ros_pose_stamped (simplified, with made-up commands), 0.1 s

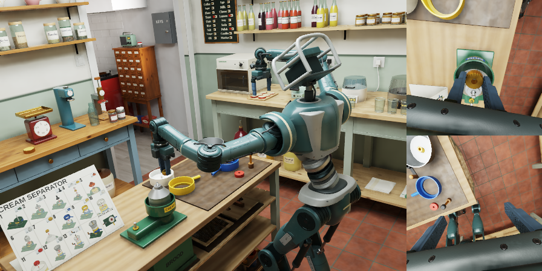R 476 -203 397, 0 0 -100, 0 -100 0, 110. L 367 552 225, 1 0 -100, -100 -2 -1, 31. Base. Camera -813 1235 870, 74 -57 -35, -63 -77 -10
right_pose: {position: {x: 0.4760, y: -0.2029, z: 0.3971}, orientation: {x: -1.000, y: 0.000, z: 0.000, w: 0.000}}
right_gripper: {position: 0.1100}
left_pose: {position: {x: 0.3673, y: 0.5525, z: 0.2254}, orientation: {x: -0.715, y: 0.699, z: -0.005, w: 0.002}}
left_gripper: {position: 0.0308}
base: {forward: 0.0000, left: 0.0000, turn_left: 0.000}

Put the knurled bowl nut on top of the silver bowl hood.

right_pose: {position: {x: 0.4759, y: -0.2029, z: 0.3971}, orientation: {x: -1.000, y: 0.000, z: 0.000, w: 0.000}}
left_pose: {position: {x: 0.3585, y: 0.5883, z: 0.2274}, orientation: {x: -0.765, y: 0.644, z: -0.005, w: 0.002}}
left_gripper: {position: 0.0212}
base: {forward: -0.0001, left: -0.0001, turn_left: 0.000}
